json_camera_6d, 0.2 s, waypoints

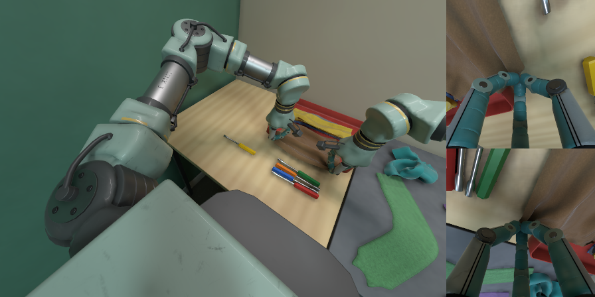R 378 68 507, 7 57 82, 66 -64 39, 0, tips 0 -8 148, 6 4 148, -5 5 148. L 209 -48 608, 8 57 82, -61 68 -41, 0, tips 0 6 146, 8 -5 145, -4 -4 146. Base. Camera 482, 0 -64 -77
{"right": {"position": [0.378, 0.068, 0.507], "rotation": [-0.746, -0.515, 0.423, 0.662, -0.642, 0.386], "gripper": 0.000, "thumb": [0.000, -0.008, 0.148], "index": [0.006, 0.004, 0.148], "middle": [-0.005, 0.005, 0.148]}, "left": {"position": [0.209, -0.048, 0.608], "rotation": [0.787, 0.471, -0.399, -0.613, 0.676, -0.410], "gripper": 0.000, "thumb": [0.000, 0.006, 0.146], "index": [0.008, -0.005, 0.145], "middle": [-0.004, -0.004, 0.146]}, "base": [0.000, 0.000, 0.000]}

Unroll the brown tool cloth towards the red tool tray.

{"right": {"position": [0.377, 0.075, 0.512], "rotation": [-0.746, -0.515, 0.423, 0.662, -0.641, 0.387], "gripper": 0.010, "thumb": [0.000, 0.009, 0.139], "index": [-0.013, -0.007, 0.135], "middle": [0.013, -0.008, 0.134]}, "left": {"position": [0.207, -0.042, 0.613], "rotation": [0.787, 0.471, -0.399, -0.613, 0.676, -0.410], "gripper": 0.002, "thumb": [0.000, -0.006, 0.139], "index": [-0.006, 0.004, 0.136], "middle": [0.013, 0.007, 0.134]}, "base": [0.000, 0.000, 0.000]}
